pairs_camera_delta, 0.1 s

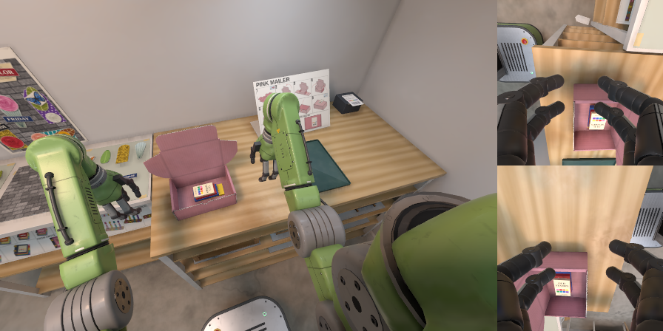R 47 11 705, -15 63 76, 33 76 -57, 66, tips 18 -40 146, 18 42 146, -18 41 146, -18 -40 146. L -364 119 613, 12 57 82, -33 -75 57, 38, tips 18 27 146, 18 -27 146, -18 -27 146, -18 26 146. Base. Head -19 50. Camera 1541, 0 -65 -76

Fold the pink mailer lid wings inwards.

R: position x=-10 y=-33 z=+27 rotation rx=-0.6 ry=+0.4 rz=-0.3 grip=-22 thumb thumb_x=+0 thumb_y=+12 thumb_z=+0 index index_x=+0 index_y=-12 index_z=+0 middle middle_x=+0 middle_y=-12 middle_z=+0 ring ring_x=+0 ring_y=+12 ring_z=+0 | L: position x=-19 y=-30 z=+26 rotation rx=-0.6 ry=+0.4 rz=-0.3 grip=-7 thumb thumb_x=+0 thumb_y=-1 thumb_z=+0 index index_x=+0 index_y=+2 index_z=+0 middle middle_x=+0 middle_y=+2 middle_z=+0 ring ring_x=+0 ring_y=-2 ring_z=+0 | base forward=+0 left=+0 turn_left=+0.0 | head pan=+0.1 tilt=+0.0
